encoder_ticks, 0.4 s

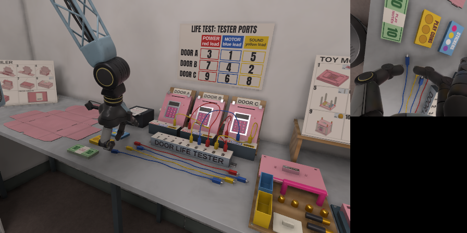R joints -83 55 -32 120 -81 -33 89, 351 510 49, -3 25 -97, 49 85 21, 20, tips 0 -23 158, 30 125 157, 0 21 160, -30 125 157. Torso joints 589. Base. Camera 375 -188 402, 27 90 -34, 96 -27 5
1105,2677,1689,3419,1130,1671,3060,20,0,-23,158,30,125,157,0,21,160,-30,125,157,589,0,0,2048

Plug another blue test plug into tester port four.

1250,2712,1732,3374,1072,1467,3056,20,0,-23,158,30,125,157,0,21,160,-30,124,157,590,0,0,2048
